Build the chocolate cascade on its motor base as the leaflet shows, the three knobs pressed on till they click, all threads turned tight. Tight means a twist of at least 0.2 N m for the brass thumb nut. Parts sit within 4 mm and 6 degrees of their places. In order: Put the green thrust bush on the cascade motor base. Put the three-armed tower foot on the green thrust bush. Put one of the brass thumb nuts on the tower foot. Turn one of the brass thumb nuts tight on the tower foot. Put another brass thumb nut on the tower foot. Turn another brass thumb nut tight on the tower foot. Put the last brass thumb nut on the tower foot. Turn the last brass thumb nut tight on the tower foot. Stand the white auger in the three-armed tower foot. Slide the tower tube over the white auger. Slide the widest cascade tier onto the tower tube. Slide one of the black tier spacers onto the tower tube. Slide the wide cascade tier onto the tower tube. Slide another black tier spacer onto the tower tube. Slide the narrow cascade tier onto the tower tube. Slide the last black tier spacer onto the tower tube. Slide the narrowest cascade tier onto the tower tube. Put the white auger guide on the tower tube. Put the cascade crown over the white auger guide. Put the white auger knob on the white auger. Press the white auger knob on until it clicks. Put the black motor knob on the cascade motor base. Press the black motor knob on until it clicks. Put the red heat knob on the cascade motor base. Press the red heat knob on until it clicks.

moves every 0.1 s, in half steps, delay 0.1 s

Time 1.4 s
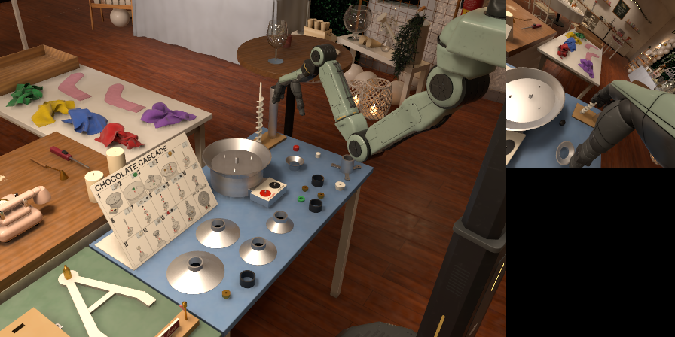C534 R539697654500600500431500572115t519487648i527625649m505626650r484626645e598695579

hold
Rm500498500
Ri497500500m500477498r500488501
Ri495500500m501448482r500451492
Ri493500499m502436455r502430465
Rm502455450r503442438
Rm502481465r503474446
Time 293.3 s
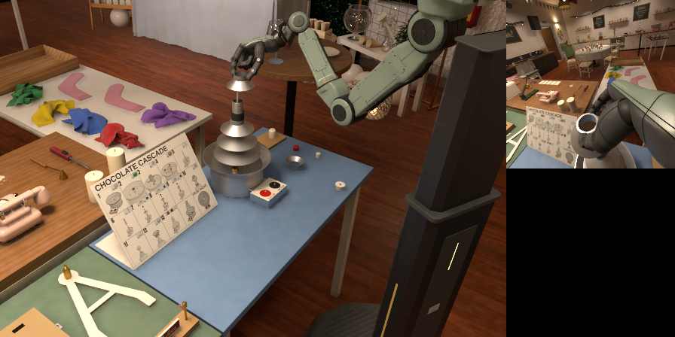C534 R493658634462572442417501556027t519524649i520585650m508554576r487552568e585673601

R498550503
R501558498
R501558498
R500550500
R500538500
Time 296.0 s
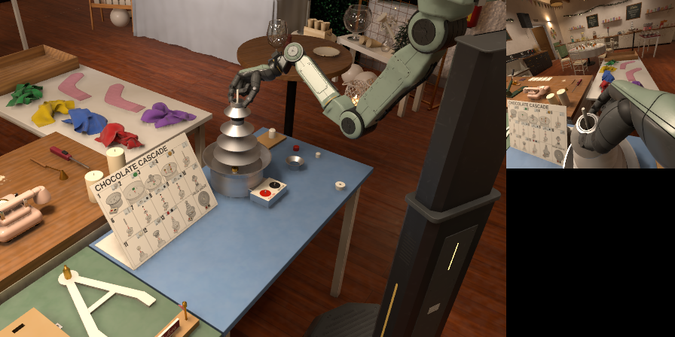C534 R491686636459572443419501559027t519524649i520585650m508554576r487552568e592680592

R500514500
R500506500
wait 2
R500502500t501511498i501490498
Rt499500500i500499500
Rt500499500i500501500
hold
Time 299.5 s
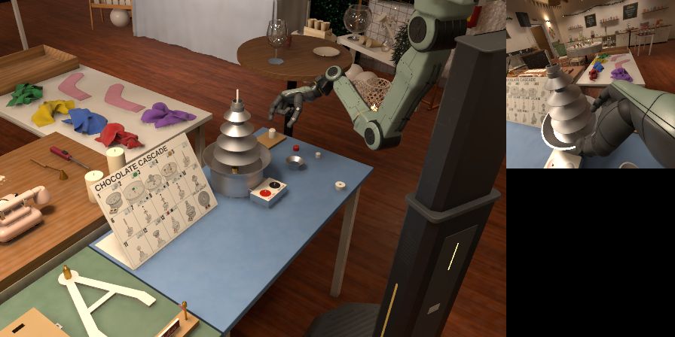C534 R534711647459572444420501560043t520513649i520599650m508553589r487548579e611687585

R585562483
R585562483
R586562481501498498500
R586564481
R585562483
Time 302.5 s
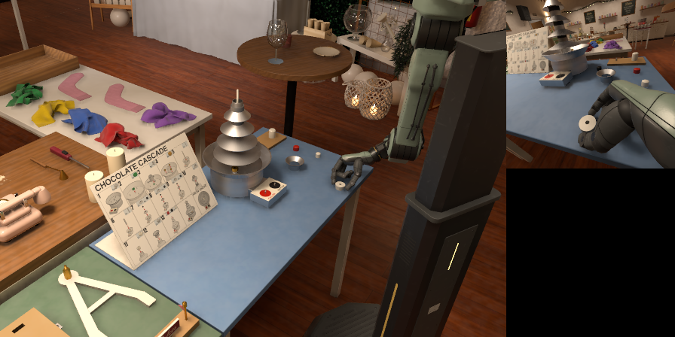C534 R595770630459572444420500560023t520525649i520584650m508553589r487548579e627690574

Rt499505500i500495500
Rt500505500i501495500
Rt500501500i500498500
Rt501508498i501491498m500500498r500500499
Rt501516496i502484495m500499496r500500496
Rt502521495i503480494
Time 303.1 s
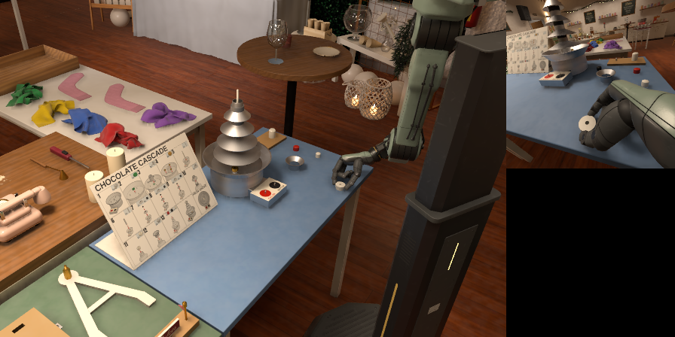C534 R595770630459572444420500560018t519529649i520580650m508553588r487548579e627690574

Rt502520495m500500496r500500496
R500498500t502521495i503480494m500500496r500500497
R497488501m500500496r500500497
R493474500m500500496r500501497
R477462501
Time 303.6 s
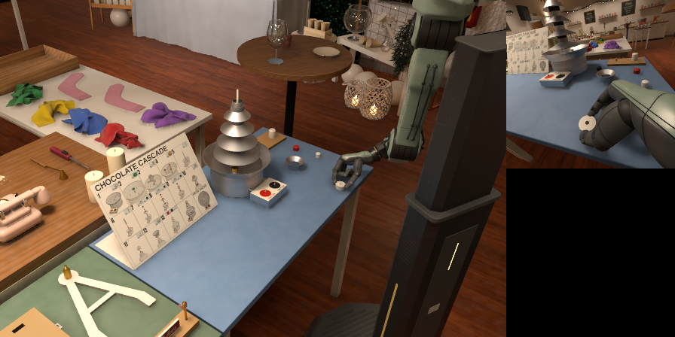C534 R595769630459572445420500560017t519530649i520579650m508552582r487548573e626690573

R459454503m500500496r500501497
R445442506
R435430507m500501497r500501497
R432424507499500502500
R431424506
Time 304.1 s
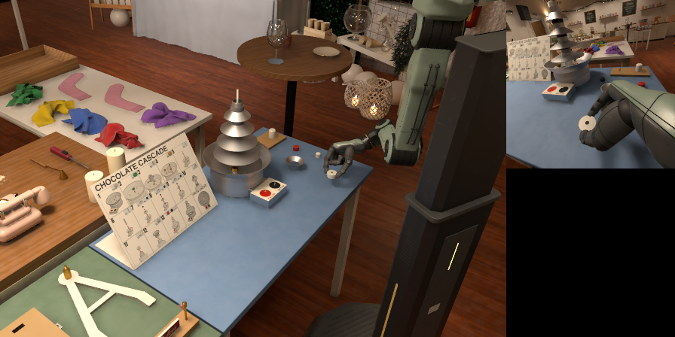C534 R583755632460573445420501559017t519530649i520579650m508552577r487550569e624691567

R429422508m500501499r500502499
R431422506
R433420505
R435420507
R435418507
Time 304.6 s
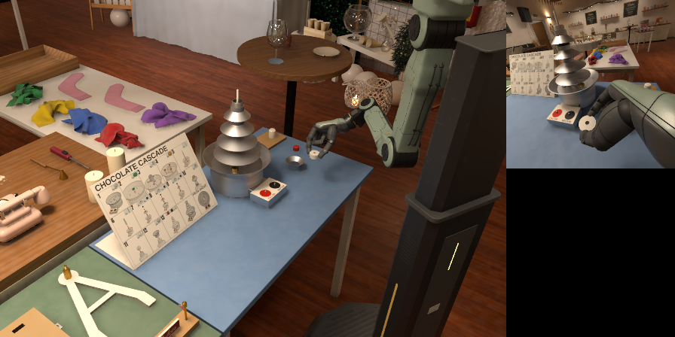C534 R564733633460573444419501559017t519530649i520579650m508554576r487552567e621692564

R436416505
R439414504
R442414504
R443414502
R443412502
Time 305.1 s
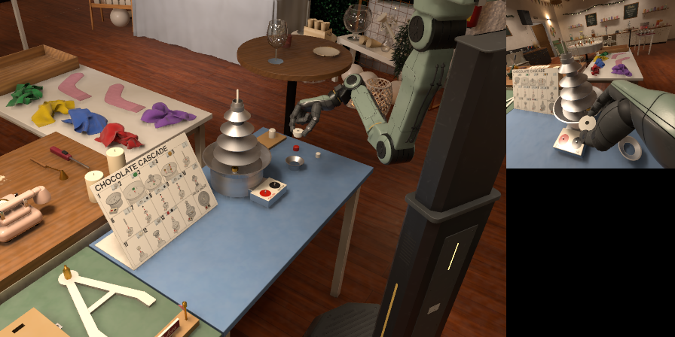C534 R545708634460573444420501559017t519530649i520579650m508554576r487552567e617690572

R444412501
R442414499
R440416500
R436418502
R430422503
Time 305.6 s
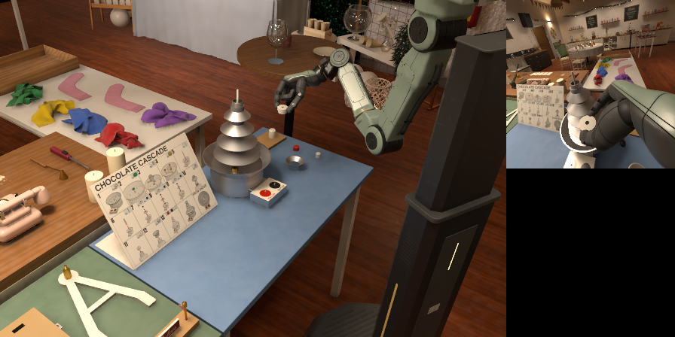C534 R529684634459572444419501559017t519530649i520579650m508554576r487552567e608687584

R424428501
R418436502
R413444504500500500500
R410454504
R413464504
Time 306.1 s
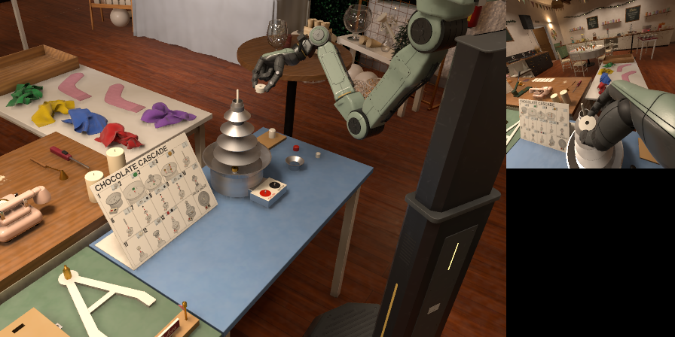C534 R509668635460572444419501559017t519530649i520579650m508554576r487552567e596680595

R427480504
R447494503t503521494
R472512502
R492522502
R499518502
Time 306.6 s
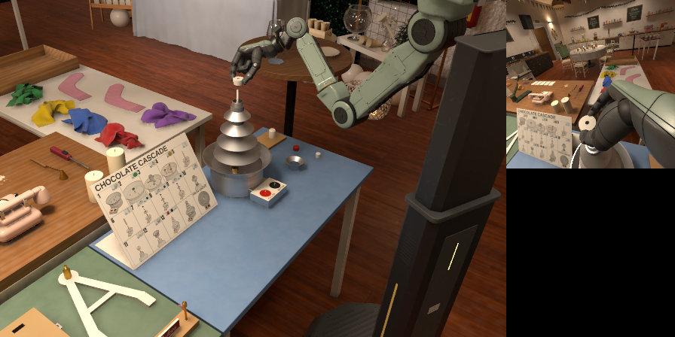C534 R492663636460572444419501559017t520530648i520579650m508554576r487552567e586675599

hold
hold
R500502500
R501504498
R501508498
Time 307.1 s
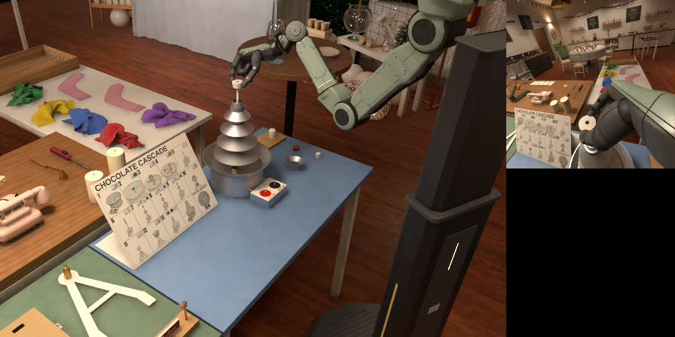C534 R491666636460572444419501559017t520530648i520579650m508554576r487552567e587675598

R500510500
R500512500501500498500
R500510500
R500510500
R500510500
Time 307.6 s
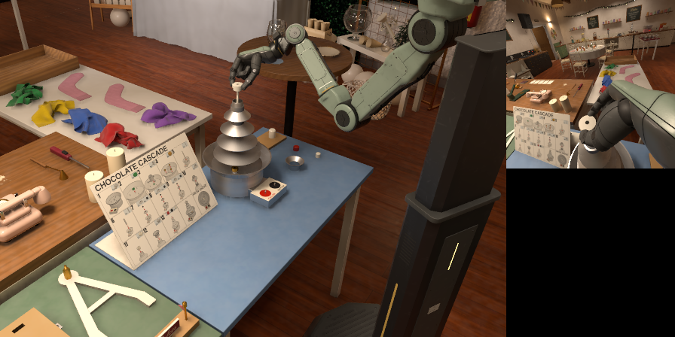C534 R491669636460573444419501559017t520530648i520579650m508554576r487552567e587676597

R500508500
R500506500
hold
hold
hold
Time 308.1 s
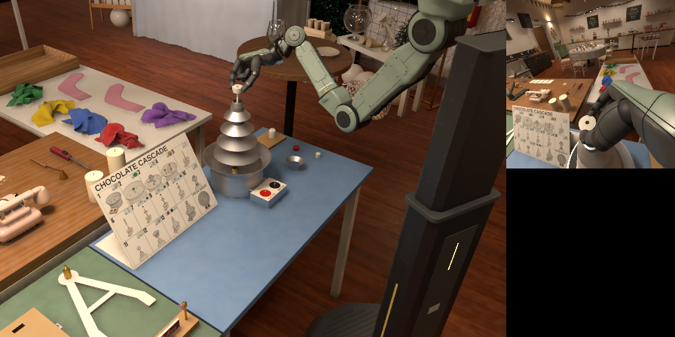C534 R491670636460573444419501559017t520530648i520579650m508554576r487552567e588677596

R502514501
R502530501
R503536499
R501530498
R500518500
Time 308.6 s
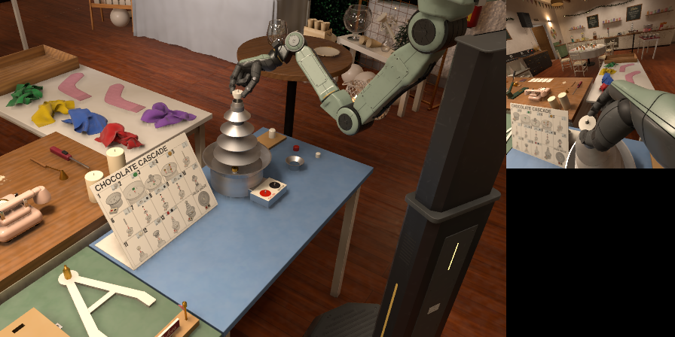C534 R492677636460573444419501559017t520530648i520579650m508554576r487552567e590678594

R500506500
hold
hold
hold
R500504500
R500508500
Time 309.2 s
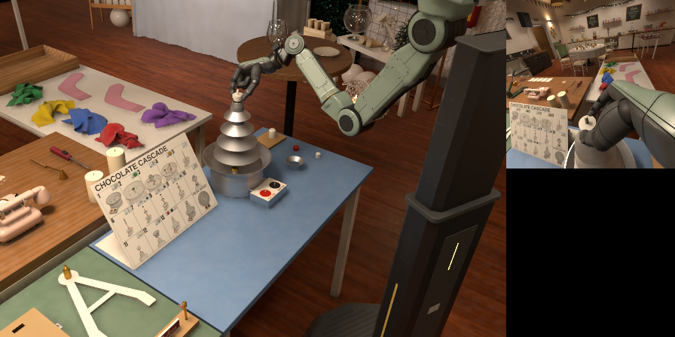C534 R492678636460573444419501559017t520530648i520579650m508554576r487552567e590679594

R500510500
R500508500
R500508500
R500510500
R500512500
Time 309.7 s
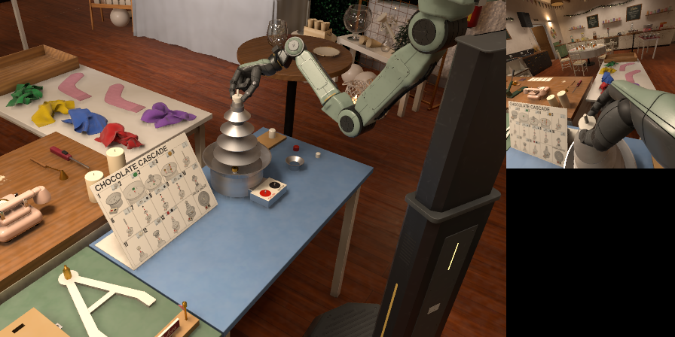C534 R492680636460573444419501559017t522531648i520579650m508554576r487552567e590679593

R500514500t499519495
R500500500
hold
hold
hold
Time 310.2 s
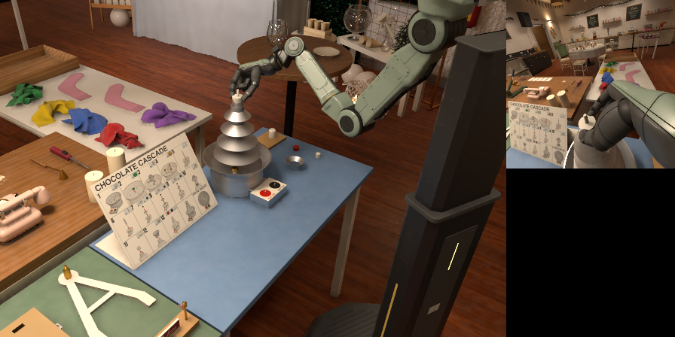C534 R491680636460573444419501559017t521530648i520579650m508554576r487552567e590679593

hold
hold
R498502499
hold
R498502499
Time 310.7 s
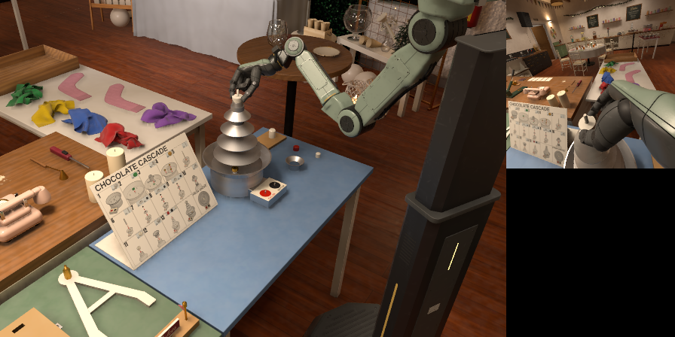C534 R491680636460573444419501559017t521530648i520579650m508554576r487552567e590679593

hold
R500506500
R500508500498500503500
R502510501497500505500
R503512499
R502514501498500503500t498520495
R502516501497500505500
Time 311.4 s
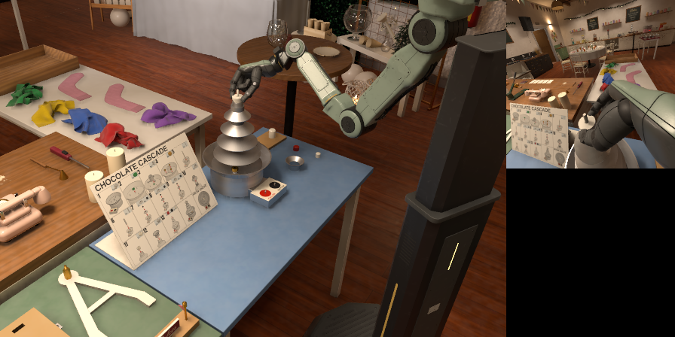C534 R492680636458571443419499559017t522530648i520579650m508554576r487552567e591679593

R497500501501500498500
R497500498
hold
hold
hold
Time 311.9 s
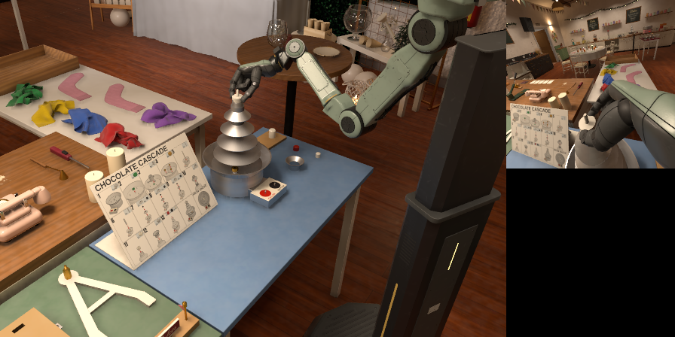C534 R491680636458571444419499559017t520530648i520579650m508554575r487552567e591680593

hold
R498504499498500499500
R498502499500498500500
R499498497503496502500
R499498497502498504500
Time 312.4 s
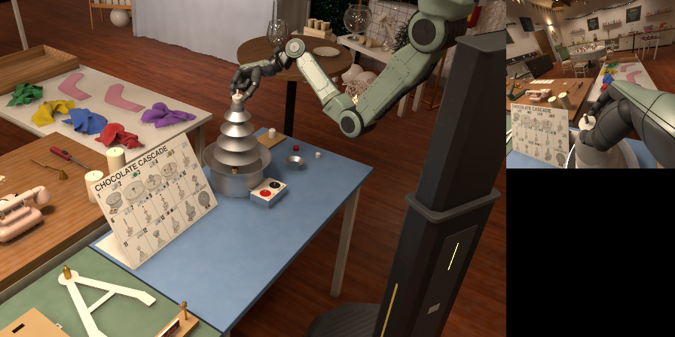C534 R491680636458571443419499559017t519530648i520579650m508554575r487552567e591679593

R501500498
R502504501498500503500
R502504501495500504500
R502506501t504520495i504479493
R500506500499500502500
